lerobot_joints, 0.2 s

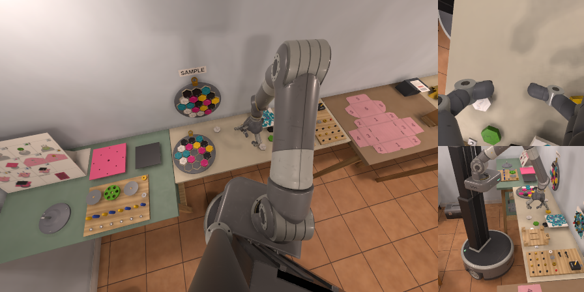R joints -20 47 -4 108 -6 46 -47, 484 131 46, -24 -6 -97, 66 72 -21, 47, tips 0 -36 158, 30 122 159, 0 34 161, -30 124 158. Torso joints 830. Base. Head 19 64. Camera -1 177 878, 41 14 -90, 32 -95 0
{"j1.pos": -20.2, "j2.pos": 46.6, "j3.pos": -4.1, "j4.pos": 108.4, "j5.pos": -6.1, "j6.pos": 45.8, "j7.pos": -46.8, "grip.pos": 31, "thumb_x.pos": 0.0, "thumb_y.pos": -36.3, "thumb_z.pos": 158.1, "index_x.pos": 30.3, "index_y.pos": 122.4, "index_z.pos": 159.1, "middle_x.pos": 0.0, "middle_y.pos": 34.3, "middle_z.pos": 160.6, "ring_x.pos": -30.3, "ring_y.pos": 123.6, "ring_z.pos": 157.5, "t1.pos": 830.0, "forward.pos": 0.0, "left.pos": 0.0, "turn_left.pos": 0.0, "pan.pos": 18.7, "tilt.pos": 64.3}

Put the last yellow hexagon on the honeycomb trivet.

{"j1.pos": -19.8, "j2.pos": 45.2, "j3.pos": -3.0, "j4.pos": 108.1, "j5.pos": -8.2, "j6.pos": 45.9, "j7.pos": -50.5, "grip.pos": 31, "thumb_x.pos": 0.0, "thumb_y.pos": -36.6, "thumb_z.pos": 158.2, "index_x.pos": 30.3, "index_y.pos": 125.6, "index_z.pos": 155.9, "middle_x.pos": 0.0, "middle_y.pos": 34.4, "middle_z.pos": 160.5, "ring_x.pos": -30.3, "ring_y.pos": 124.9, "ring_z.pos": 157.3, "t1.pos": 830.0, "forward.pos": 0.1, "left.pos": 0.0, "turn_left.pos": 0.0, "pan.pos": 18.6, "tilt.pos": 64.2}
